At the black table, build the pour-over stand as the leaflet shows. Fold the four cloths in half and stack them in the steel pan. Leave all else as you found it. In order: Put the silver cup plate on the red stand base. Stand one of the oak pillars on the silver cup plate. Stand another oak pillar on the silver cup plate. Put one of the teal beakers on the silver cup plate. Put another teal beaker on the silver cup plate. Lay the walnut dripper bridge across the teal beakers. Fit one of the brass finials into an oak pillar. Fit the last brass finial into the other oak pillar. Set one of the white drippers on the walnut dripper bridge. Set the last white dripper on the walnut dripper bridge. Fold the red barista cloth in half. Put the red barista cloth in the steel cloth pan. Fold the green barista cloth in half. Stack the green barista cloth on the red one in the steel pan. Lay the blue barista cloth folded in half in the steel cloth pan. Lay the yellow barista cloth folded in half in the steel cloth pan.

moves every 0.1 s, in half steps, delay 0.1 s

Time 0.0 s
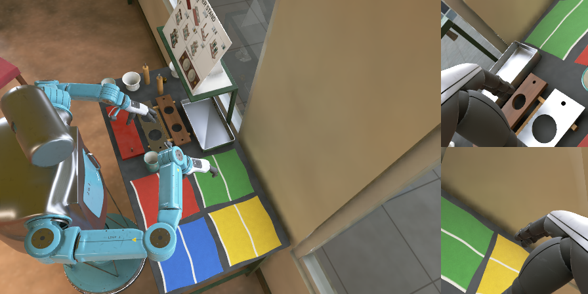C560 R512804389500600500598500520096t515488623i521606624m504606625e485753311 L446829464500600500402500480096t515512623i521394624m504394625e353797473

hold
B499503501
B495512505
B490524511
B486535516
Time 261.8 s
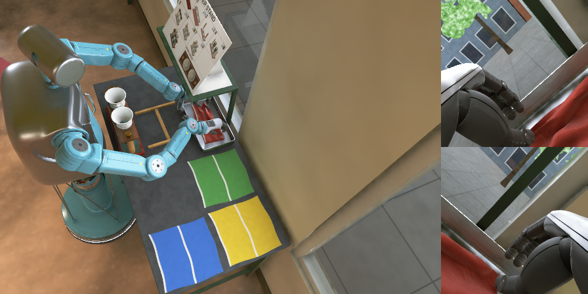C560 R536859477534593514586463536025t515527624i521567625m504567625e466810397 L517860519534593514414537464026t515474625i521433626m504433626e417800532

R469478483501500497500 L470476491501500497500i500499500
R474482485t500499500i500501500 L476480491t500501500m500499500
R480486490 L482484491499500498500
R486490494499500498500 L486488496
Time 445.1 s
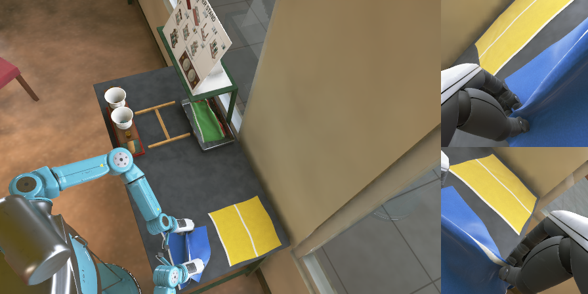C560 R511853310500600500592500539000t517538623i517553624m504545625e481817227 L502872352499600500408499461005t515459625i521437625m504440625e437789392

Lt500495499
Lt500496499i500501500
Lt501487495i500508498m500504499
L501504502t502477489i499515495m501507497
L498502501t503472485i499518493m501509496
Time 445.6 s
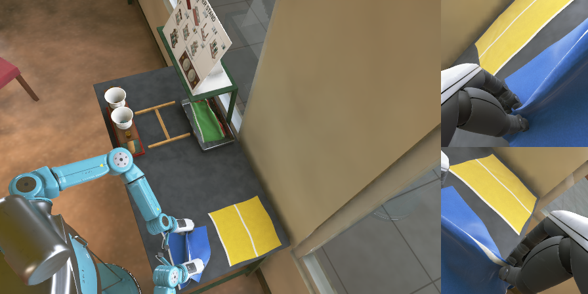C560 R511853310500600500592500539000t517538623i517553624m504545625e481817227 L502872352499600500408499461001t516456625i521438625m504441625e437789392

Lt503474486
L498502501m500508497
hold
hold
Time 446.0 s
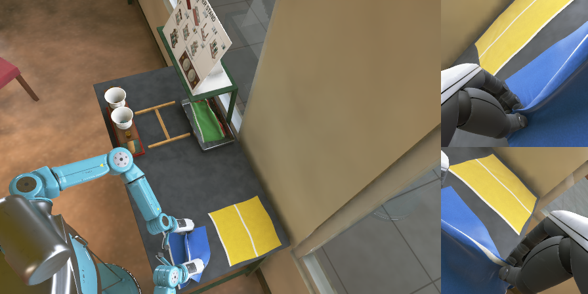C560 R511853310500600500592500539000t517538623i517553624m504545625e481817227 L502872352499600500408499461000t516454623i521439625m504441624e437789392

L500502500
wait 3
R503498501 L498494501
R507496502501500497500 L499484503499500498500
R511494501 L499474503501500496500
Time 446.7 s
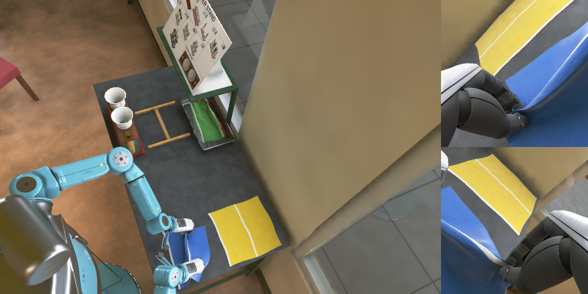C560 R512853310501600500592499539000t517538623i517553624m504545625e481816228 L501871352499600500408499461000t516454623i521439625m504441625e437789393

R513494500503500495500 L497470503503500495500
R513494502503500495500 L495466504503500495500
R513494502502500493500 L496462506503500495500
R513490502504500492500 L497460505503500495500e497474511
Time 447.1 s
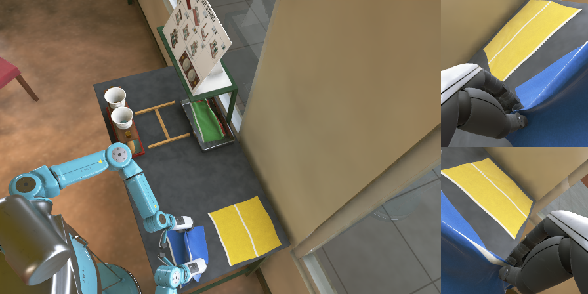C560 R515852310504600502592496539000t517538623i517553624m504545625e482816227 L501865353503600501408503461000t516454623i521439625m504441625e436786395

R511486503503500491500 L497462503504500492500e497474511
R509484503505500490500 L496462501503500491500
R508482504505500490500 L497464503505500490500
R508480504505500488500 L497462503505500488500
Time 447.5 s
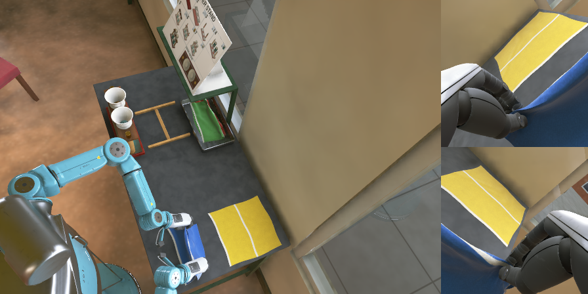C560 R517849311510599505591489539000t517538623i517553624m504545625e482815227 L500857354509600503408509461000t516454623i521439625m504441625e435782398

R508478504505500488500 L496462501505500488500
R506478504506500487500 L496462501505500488500
R506478504506500487500 L497462503506500487500e499482504
R505478503506500487500 L497462503506500487500
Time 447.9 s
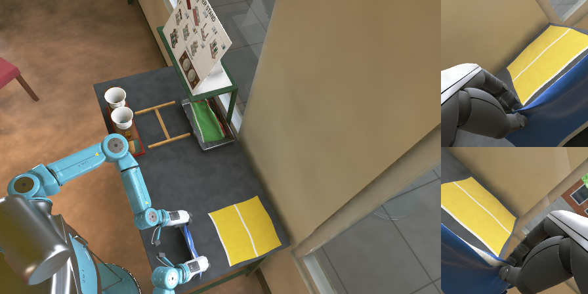C560 R519844312519598508590479538000t517539623i517553624m504545625e482815226 L500848354517598507409519462000t516454623i521439625m504441625e434779400

R504476501506500486500 L498464501506500486500
R503478501505500488500 L498468501506500486500
R501482502503500489500 L498472501506500487500
R501486502503500491500 L498478501503500491500
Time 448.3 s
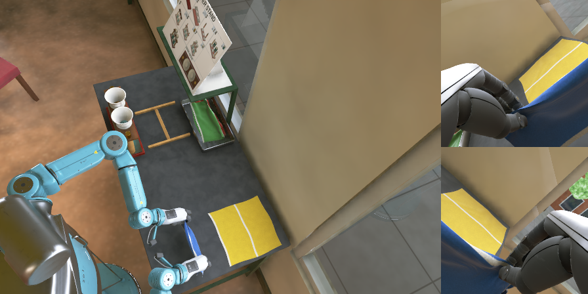C560 R520839313529595512587469537000t517539623i517553624m504545625e481815225 L500840355528595512412531463000t516454623i521439625m504441625e433776401

R500490500 L498486501503500495500
R500494500501500497500 L498492501503500497500
hold
hold
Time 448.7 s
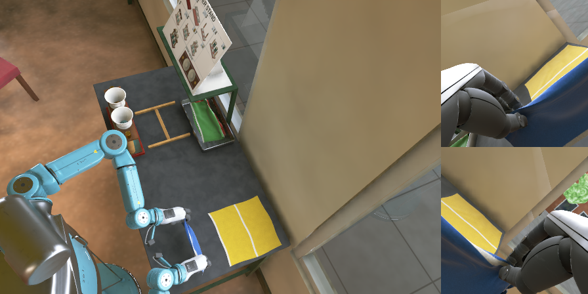C560 R520837313532594513586466537000t517539623i517553624m504545625e481815225 L499838355531594513413534464000t516454623i521439625m504441625e433776402

hold
hold
hold
hold
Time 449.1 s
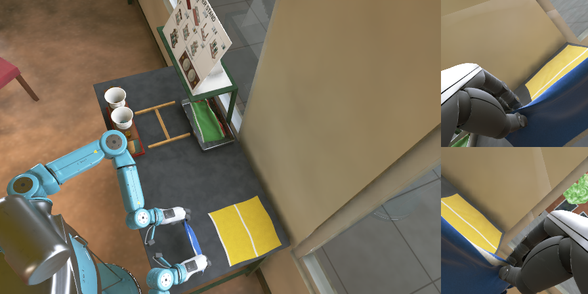C560 R520837313532594513586466537000t517539623i517553624m504545625e481815225 L499838355531594514413534464000t516454623i521439625m504441625e433776402

hold
hold
hold
hold
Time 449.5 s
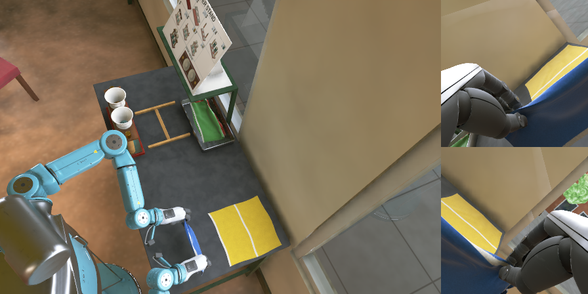C560 R520838313531594513586466537000t517539623i517553624m504545625e481815225 L499838355531594513413534464000t516454623i521439625m504441625e433776402

hold
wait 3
B501504500
B503510500
B505518500
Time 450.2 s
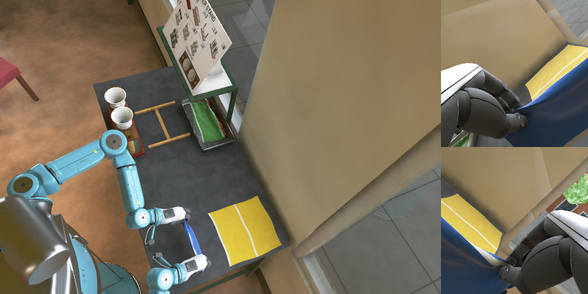C560 R520837313531594514586466537000t517539623i517553624m504545625e481815225 L499838356531594514413534464000t516454623i521439625m504441625e433776402

B506525500
B508531500
B510537499
B511543499
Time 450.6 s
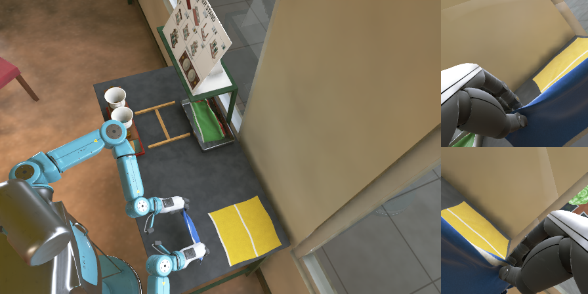C560 R518837327532594514586466537000t517539623i517553624m504545625e479815240 L497838370531594514413534464000t516454623i521439625m504441625e431776417

B513549500
B514554500
B515558499
B516561499
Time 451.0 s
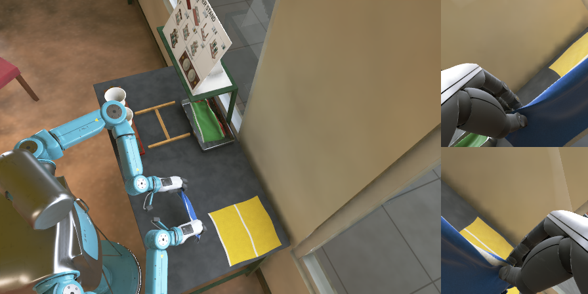C560 R515838348531594513587466537000t517539623i517553624m504545625e476815257 L494838390531594513413534464000t516454623i521439625m504441625e428776434

B517564500
B517566500
B518568499
L500500500 B518569499
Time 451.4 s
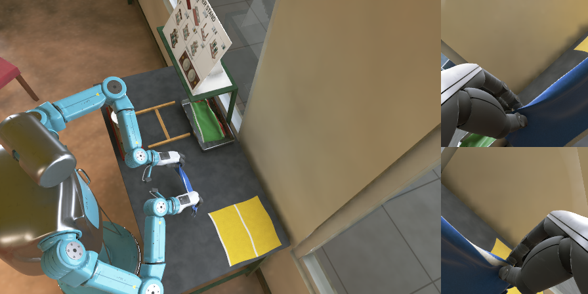C560 R510838377532594513587466537000t517539623i517553624m504545625e472815285 L490838419531594513413534464000t516454623i521439625m504441625e424776462

B518569500
B518568500
B518567499
B517565499
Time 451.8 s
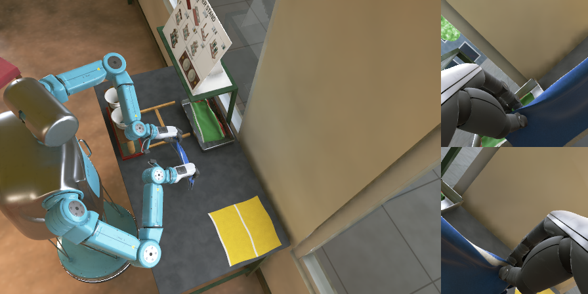C560 R505837411532594513587466536000t517539623i517553624m504545625e466815323 L485838454531594513413534464000t516454623i521439625m504441625e418776501

B516561500
B515557500
B514553499
B513549499
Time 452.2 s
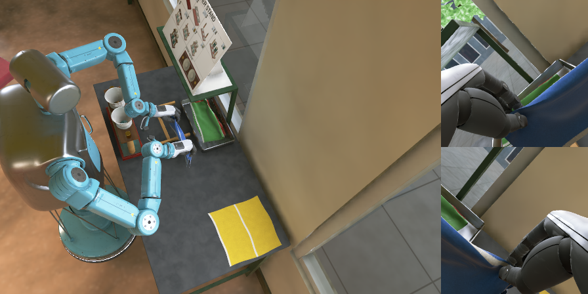C560 R502837434532594513587466536000t517539623i517553624m504545625e463815344 L481838477531594513413534464000t516454623i521439625m504441625e416776521

B511544500
B510538500
B508531500
B506524500
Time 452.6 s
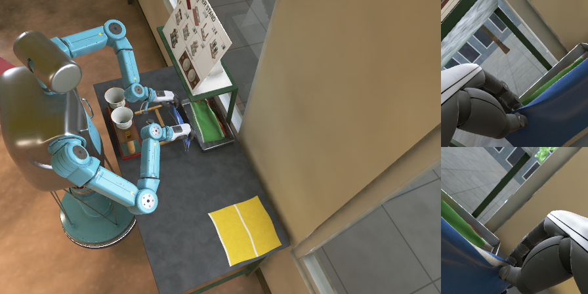C560 R499837453532594513587466536000t517539623i517553624m504545625e460815364 L479838496531594513413534464000t516454623i521439625m504441625e413776541

B504518500
B503511500
hold
hold
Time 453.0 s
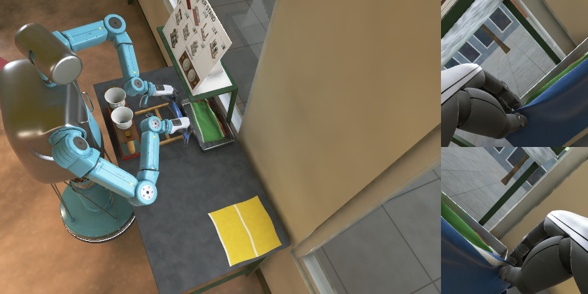C560 R498837460532594513587466536000t517539623i517553624m504545625e459815372 L478838503531594513413534464000t516454623i521439625m504441625e411776550

hold
hold
hold
hold
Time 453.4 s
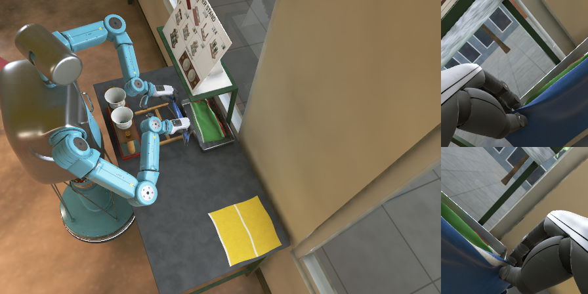C560 R498837460532594513587466536000t517539623i517553624m504545625e459815372 L478838502531594513413534464000t516454623i521439625m504441625e411776549

hold
hold
hold
hold
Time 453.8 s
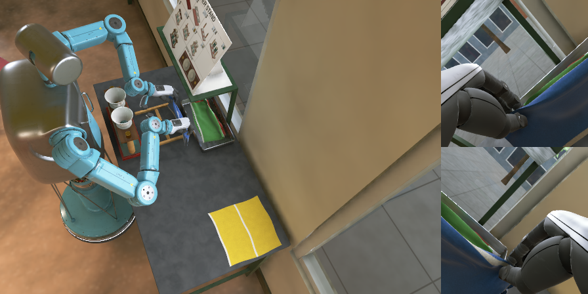C560 R498838460532594513587466536000t517539623i517553624m504545625e459815372 L478838502531594513413534464000t516454623i521439625m504441625e411776549

hold
hold
hold
R505504503501500497500 L505504503501500497500
R513506506503500495500 L511508507503500495500
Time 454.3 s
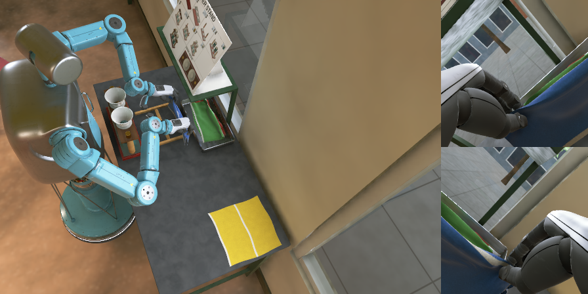C560 R498838460532594513587466536000t517539623i517553624m504545625e459815372 L478838502531594513413534464000t516454623i521439625m504441625e411776549

R518510511502500493500 L518512509502500493500
R523512512503500491500 L522512510503498491500
R525516513505498490500 L523514512503498491500
R528516514505498490500 L525516513505500488500
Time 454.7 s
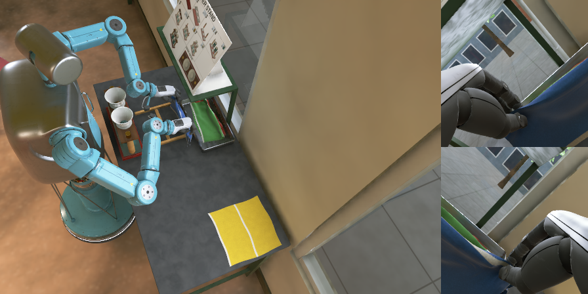C560 R502839462536592515585461536000t517539623i517553624m504545625e458816373 L481840504535592515415539465000t516454623i521439625m504441625e412778549

R528516516503500491500 L528518514505500488500
R528516516504500492500 L528518514503500491500e507510489
R530516514503500495500 L528518514
R529516512503500495500 L529514512501500497500
